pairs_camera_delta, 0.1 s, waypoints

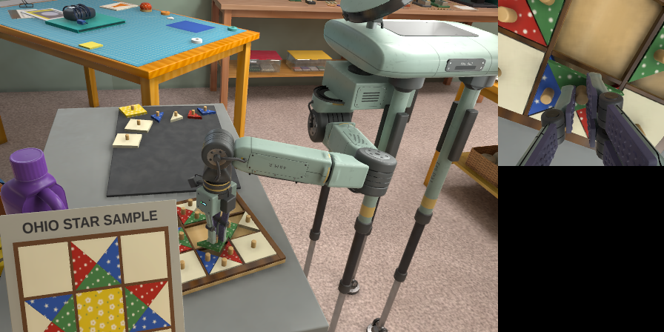R -84 170 991, -7 84 53, 63 -37 68, 10. Base. Camera 750, 7 -84 -53

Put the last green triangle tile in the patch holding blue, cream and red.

position x=-2 y=+15 z=+9 rotation rx=-0.2 ry=+0.4 rz=+0.7 grip=-10 | base forward=+0 left=+0 turn_left=+0.0
